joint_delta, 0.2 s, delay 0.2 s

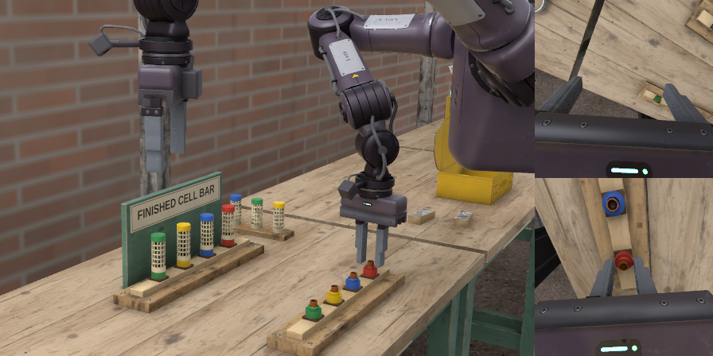R joints 90 25 -118 132 -68 -18 130, 257 -86 66, 0 0 -100, 89 -45 0, 26. L joints 135 36 -134 86 -78 36 130, 539 280 322, 0 0 -100, 0 -100 0, 110. Torso joints 780. Base. Camera 269 1312 549, 12 -96 -24, -99 -13 2

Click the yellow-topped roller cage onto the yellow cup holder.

R566609505533492558467516 L500500500501500500501500 B500500500
